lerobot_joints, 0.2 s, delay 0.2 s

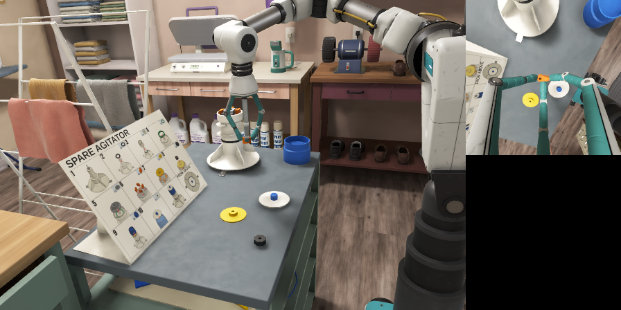R joints 120 37 -119 98 -76 79 64, 532 -144 178, 2 -9 -100, -99 17 -3, 14, tips 0 -19 199, 17 10 199, -1 1 198. Torso joints 284. Base. Camera 214 843 586, 32 -86 -41, -95 -32 -7
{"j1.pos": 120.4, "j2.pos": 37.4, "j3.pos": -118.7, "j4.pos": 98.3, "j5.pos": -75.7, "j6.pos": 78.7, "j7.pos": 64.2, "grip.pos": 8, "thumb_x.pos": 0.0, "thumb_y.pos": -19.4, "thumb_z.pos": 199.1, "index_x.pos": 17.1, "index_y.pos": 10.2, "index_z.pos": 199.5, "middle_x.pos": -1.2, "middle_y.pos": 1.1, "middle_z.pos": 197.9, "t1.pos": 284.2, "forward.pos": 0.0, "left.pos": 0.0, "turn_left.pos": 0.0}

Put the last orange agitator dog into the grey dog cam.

{"j1.pos": 123.9, "j2.pos": 39.7, "j3.pos": -120.4, "j4.pos": 83.4, "j5.pos": -72.3, "j6.pos": 86.7, "j7.pos": 66.7, "grip.pos": 0, "thumb_x.pos": 0.0, "thumb_y.pos": -14.5, "thumb_z.pos": 197.7, "index_x.pos": 9.9, "index_y.pos": 2.5, "index_z.pos": 196.5, "middle_x.pos": 1.8, "middle_y.pos": 0.0, "middle_z.pos": 196.9, "t1.pos": 284.8, "forward.pos": 0.0, "left.pos": -0.1, "turn_left.pos": 0.0}
